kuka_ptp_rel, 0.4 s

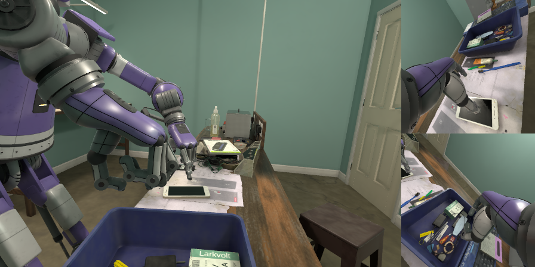R joints 45 70 -24 116 64 -61 14, 477 -302 192, 0 0 -100, 94 34 0, 12, tips 17 28 107, 17 66 108, 6 44 74, -10 40 66. L joints 79 42 -81 113 42 -54 32, 454 33 97, 1 -1 -100, -71 70 -1, 60, tips 15 5 124, 15 -98 125, 6 -44 74, -10 -40 66. Torso joints 454. Base. Camera 598 -549 329, -15 97 -20, 99 16 5

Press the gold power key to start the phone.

R: GRIP(11.7)
L: PTP_REL {A1 4.44, A2 3.56, A3 -4.44, A4 -4.90, A5 20.79, A6 9.77, A7 -28.57}
L: GRIP(60.3)
